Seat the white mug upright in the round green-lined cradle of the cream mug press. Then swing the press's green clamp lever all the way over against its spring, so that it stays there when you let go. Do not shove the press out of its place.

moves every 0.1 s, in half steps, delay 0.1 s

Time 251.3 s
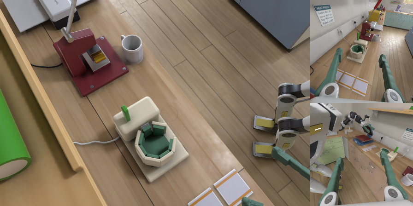C566 R601619417491529405403474501124e660639527 L554638267427537557564508577124e672649212

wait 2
Le488514506
Le480522510
Le479524511
Le479522511
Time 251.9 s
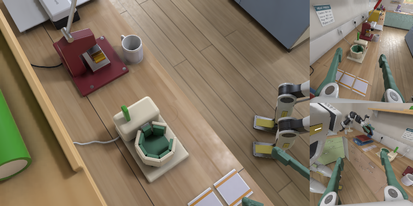C566 R601619417491529405403474501124e660639527 L554638267427537557564508577124e668653214

Le479522511
Le479520511
Le479518511
L495502506
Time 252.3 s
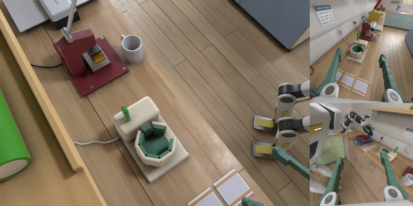C566 R601619417491529405403474501124e660638527 L554638267427537557564508577124e664657217

L489506517
L481512538
L469518557498498499500e476498502
L459524574e463494502
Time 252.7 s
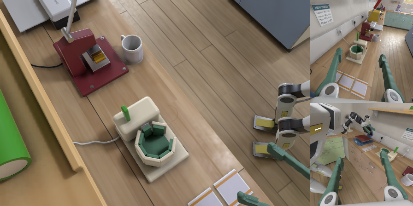C566 R601619417491529405403474501124e660638527 L551640273427538557564508577124e660657217

L453528585501498498500
L452528586501498498500
L454526583
L457524580500498500500
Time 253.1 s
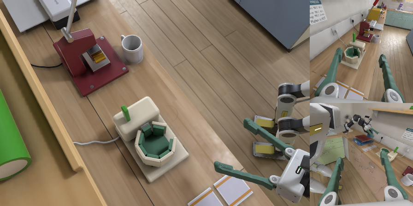C566 R601619417491529405403474501124e660639527 L541646291427539556563508577124e650653216

L459524574
L460522573500498500500e436500522
L460524573e431520538
L457524576501498498500e427534550
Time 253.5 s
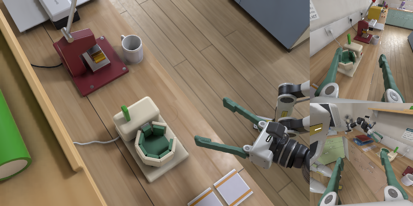C566 R601619417491529405403474501124e660639527 L532651307426540554562508578124e636652221

L454526580e423542565
L451526588498498499500e419546577
L450526592498498496500e419542587
L450526595498496496500
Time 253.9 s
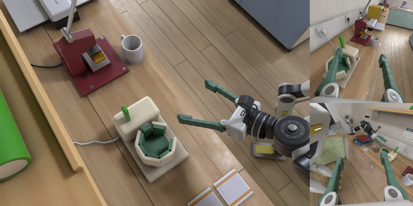C566 R601619417491529405403474501124e660638527 L522657325426542553561507579124e619661237

L449522594498492493500
L447520596497490490500
L447516596497490490500
L447518596496490489500
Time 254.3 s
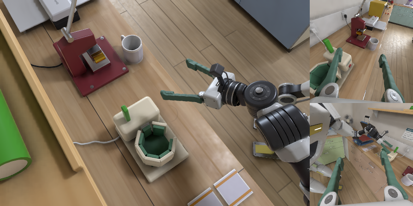C566 R601619417491529405403474501124e660638527 L510661346426547548557505582124e603664259

L449518594496490489500
L449516594496488489500
L449518594496488489500
L447518596497488490500
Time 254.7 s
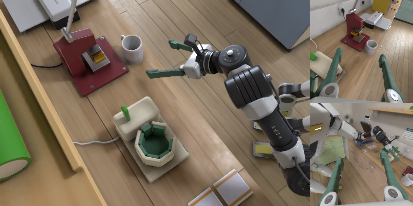C566 R601619417491529405403474501124e660638527 L497666369427556540550503587124e590659282

L449518594498488489500
L449518594498488489500e472464607
L449522587497490490500
L449530577498492493500
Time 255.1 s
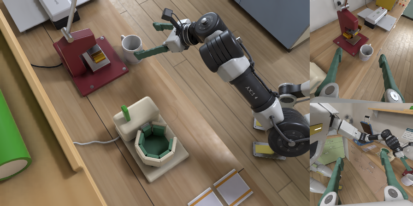C566 R601619417491529405403474501124e660639527 L486670390429563533543501590124e584651305

L450536560500494497500
L455542539501496498500
L465538523
L476530512
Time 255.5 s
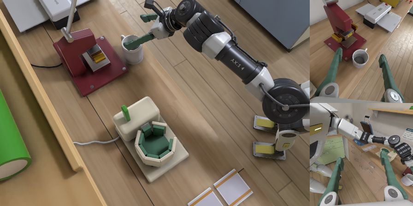C566 R601619417491529405403474501124e660638527 L477678400430565531540500592124e582643318

L485518506
hold
L500502500500498500500
hold
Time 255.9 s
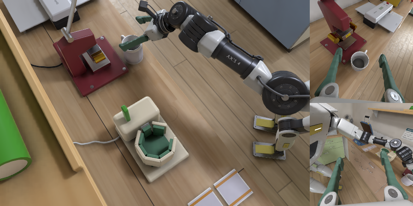C566 R601619417491529405403474501124e660639527 L475681400430564531540500592124e582643320

L500502500500500500500
hold
hold
L499506502500500500497
L496512502500500500488
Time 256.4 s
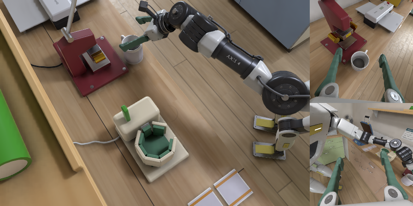C566 R601619417491529405403474501124e660639527 L475681400430564530540500592124e582643320

L494522505
L491530506500500500481
L492534507
L494534505500500500496
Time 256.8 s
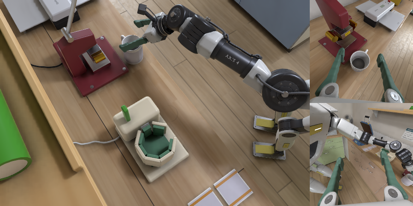C566 R601619417491529405403474501124e660639527 L473687402430564530540500592105e583643323

L496530502
L497524500
L499516502
L502510501
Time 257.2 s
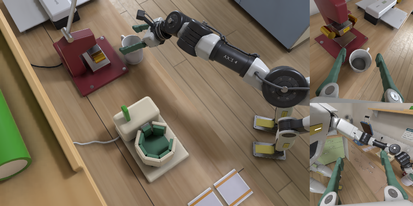C566 R601619417491529405403474501124e660639527 L472693402430565530540500592101e584644325

hold
hold
hold
L500500500500500500460
L500500500500500500460
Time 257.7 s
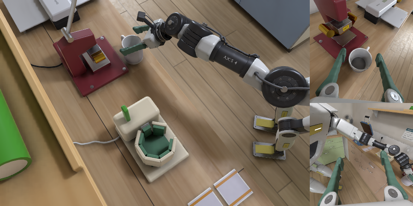C566 R601619417491529405403474501124e660639527 L472693402430564530540500592101e584644325

L500500500500500500460
L500500500500500500460
L500500500500500500460
L500500500500500500490
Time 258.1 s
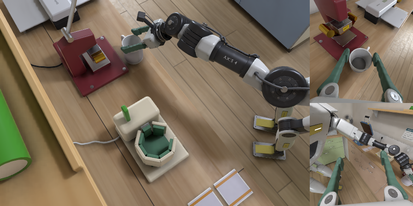C566 R601619417491529405403474501124e660639527 L472693402430564530540500592078e584644325

L500500500500500500490
L499500502500500500490
L499496502
L500490500
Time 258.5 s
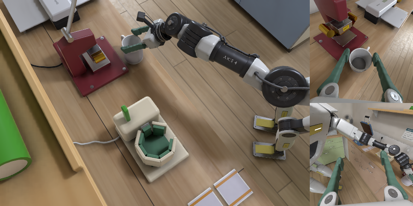C566 R601619417491529405403474501124e660639527 L472693402430565530540500592078e584644325

L504478495
L510468487500502500500
L521464473500506500500
L531468456500508500500
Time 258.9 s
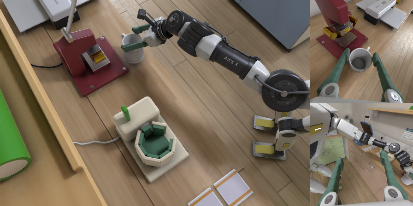C566 R601619417491529405403474501124e660639527 L475688399430565531541500591078e583645318

L542474439500510500500e507542412
L550484425501514498500
L553488417501516498500
L557490415500516500500
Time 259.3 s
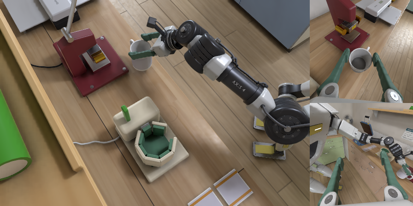C566 R601619417491529405403474501124e660639527 L485684384434565538550500587078e585654298

L559492416500516500500
L557494415500514500500
L556498417500514500500
L557500418500516497500
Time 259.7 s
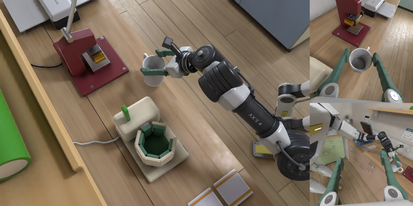C566 R601619417491529405403474501124e660639527 L497683366438564545558501581078e591659277

L559504416500516497500
L557506415500516500500e545512414
L556508417500516500500
L556508417500514500500
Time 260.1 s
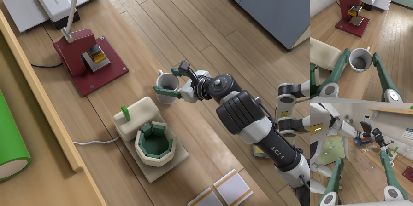C566 R601619417491529405403474501124e660639527 L510684347444565551568500574078e601662258

L551510426500514500500
L542516441500512500500
L529518459501508498500
L515522477
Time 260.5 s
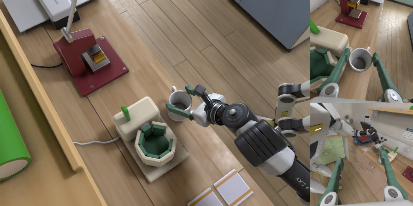C566 R601619417491529405403474501124e660639527 L519687334448564556573500568078e611661245

L507524488
L502522497
L501518498
L500512500
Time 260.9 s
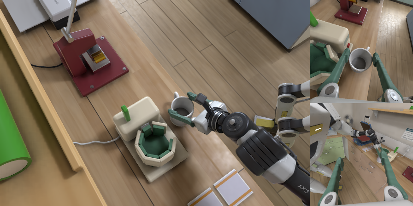C566 R601619417491529405403474501124e660639527 L520693333448565556574500568078e614663243

hold
hold
hold
L502500501500502500522
hold
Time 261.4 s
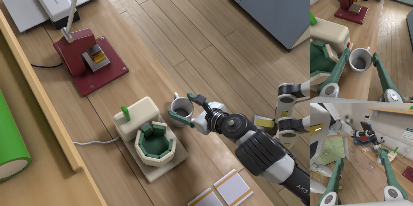C566 R601619417491529405403474501124e660639527 L520693333449565557574500567078e614663243

L501500498500500500500
L501502498
L500502500
hold
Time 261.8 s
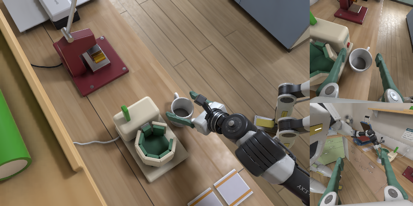C566 R601619417491529405403474501124e660639527 L520693333449564557574500567100e614663243

hold
hold
L500498500500496500500
L498498499498490499500
L498496496498484499500
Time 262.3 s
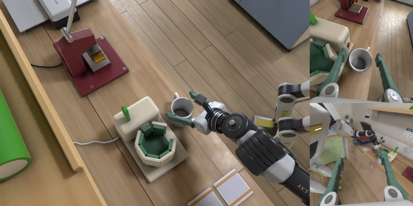C566 R601619417491529405403474501124e660639527 L520693333447565554572500570100e614663244

L497496498497478498500
L497496498495470496500
L497496498496466495500
L498498496498466496500
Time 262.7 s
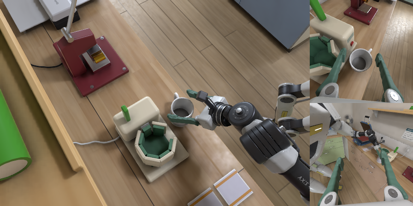C566 R601619417491529405403474501124e660639527 L519692332439568541555500583100e612664247

L497500498498466496500
L498500496496464495500
L498498499496464495500
L498500499496466495500e456478542
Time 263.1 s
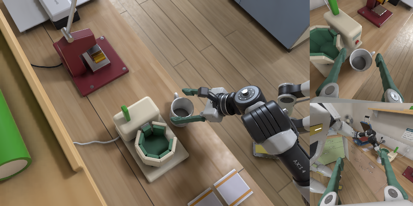C566 R601619417491529405403474501124e660639527 L519692331432570523532499595100e606665254

L498500499496466495500e448460536
L498498499498472496500e445440523
L498500499498478496500e446422509
L498502499499482494500e449408504
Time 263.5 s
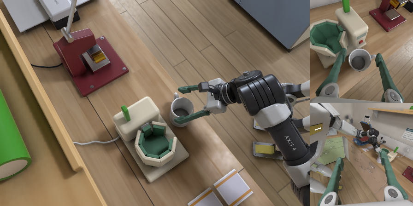C566 R601619417491529405403474501124e660639527 L519692331431572508511500599100e595652259

L500500497501482496500e454402508
L502502497501480496500e455400519
L501502496499480494500e458402529
L500502497499480494500e462406537
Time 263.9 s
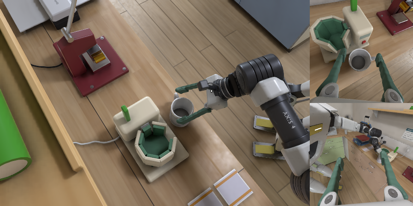C566 R601619417491529405403474501124e660639527 L518692331432573498497500600100e585631262

L501504496499476494500e464406551
L501502496500472493500e468406566
L501502496500468493500e472408577
L501504496500466493500e478422581
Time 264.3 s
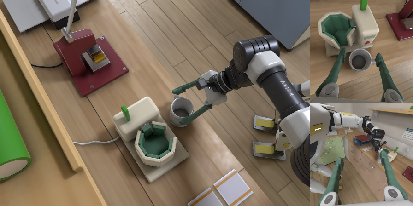C566 R601619417491529405403474501124e660638527 L518693330436576485477499597100e579611275

L501502496499466494500e483440578
L501504496501470496500e490458566
L502506497501476496500e494474554
L501502498500484497500
